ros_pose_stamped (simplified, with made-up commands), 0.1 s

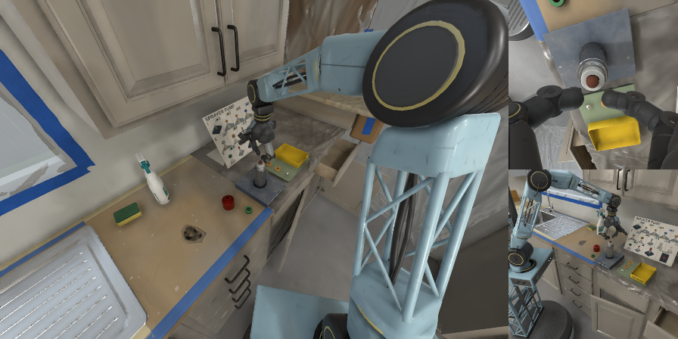R 628 290 1126, 0 0 -100, 75 67 0, 20, tips 0 -23 158, 30 123 159, 0 20 160, -30 124 157. Base. Head 10 44. Camera 21 217 1640, 71 12 -70, 17 -99 0
pose: {position: {x: 0.6283, y: 0.2905, z: 1.1257}, orientation: {x: -0.408, y: -0.913, z: 0.002, w: 0.001}}
gripper: {position: 0.0198}
thumb: {thumb_x: 0.0000, thumb_y: -0.0231, thumb_z: 0.1576}
index: {index_x: 0.0303, index_y: 0.1230, index_z: 0.1586}
middle: {middle_x: 0.0000, middle_y: 0.0200, middle_z: 0.1598}
ring: {ring_x: -0.0303, ring_y: 0.1243, ring_z: 0.1574}
base: {forward: 0.0000, left: 0.0000, turn_left: 0.000}
head: {pan: 0.167, tilt: 0.771}

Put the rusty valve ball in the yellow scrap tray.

pose: {position: {x: 0.6282, y: 0.2917, z: 1.1045}, orientation: {x: -0.408, y: -0.913, z: 0.002, w: 0.001}}
gripper: {position: 0.0197}
thumb: {thumb_x: 0.0000, thumb_y: -0.0229, thumb_z: 0.1570}
index: {index_x: 0.0303, index_y: 0.1251, index_z: 0.1572}
middle: {middle_x: 0.0000, middle_y: 0.0198, middle_z: 0.1600}
ring: {ring_x: -0.0303, ring_y: 0.1239, ring_z: 0.1581}
